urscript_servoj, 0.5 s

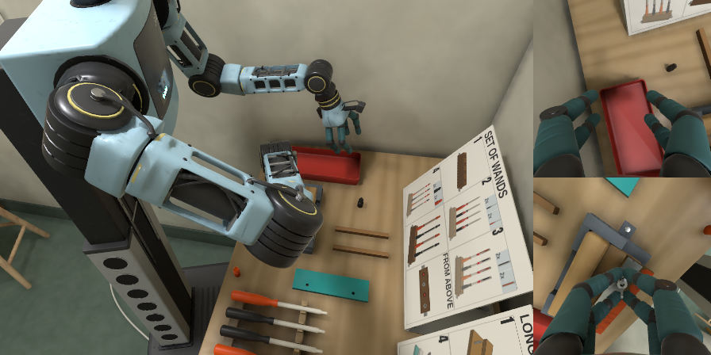R joints 58 20 -109 98 53 -68 -105, 312 -29 71, 0 0 -100, -96 -27 0, 0, tips 19 -6 131, 19 8 131, -19 6 131, -19 -8 131. L joints 14 15 -21 91 18 -74 76, 536 172 131, 39 -13 -91, -54 -83 -11, 62, tips 19 39 131, 19 -39 131, -19 -39 131, -19 40 131. Torso joints 851. Base. Camera 275 -602 837, 1 69 -73, 99 -10 -7
servoj([1.0210, 0.3508, -1.9107, 1.7176, 0.9315, -1.1840, -1.8284]) # right
rq_move(255) # right
set_thumb([0.019, -0.006, 0.131]) # right
set_index([0.019, 0.008, 0.131]) # right
set_middle([-0.019, 0.006, 0.131]) # right
set_ring([-0.019, -0.008, 0.131]) # right
servoj([0.2428, 0.2662, -0.3622, 1.5810, 0.3218, -1.2923, 1.3252]) # left
rq_move(113) # left
set_thumb([0.019, 0.039, 0.131]) # left
set_index([0.019, -0.039, 0.131]) # left
set_middle([-0.019, -0.039, 0.131]) # left
set_ring([-0.019, 0.040, 0.131]) # left
set_torso([0.851])
set_base([0.000, 0.000, 0.0000])

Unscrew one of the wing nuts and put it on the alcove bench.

servoj([1.0806, 0.3490, -1.9462, 1.7552, 0.9679, -1.1768, -1.9871]) # right
rq_move(254) # right
set_thumb([0.019, 0.002, 0.128]) # right
set_index([0.019, -0.007, 0.124]) # right
set_middle([-0.019, -0.005, 0.126]) # right
set_ring([-0.019, 0.005, 0.125]) # right
servoj([0.2425, 0.2661, -0.3623, 1.5800, 0.3218, -1.2911, 1.3248]) # left
rq_move(112) # left
set_thumb([0.019, 0.040, 0.130]) # left
set_ring([-0.019, 0.040, 0.130]) # left
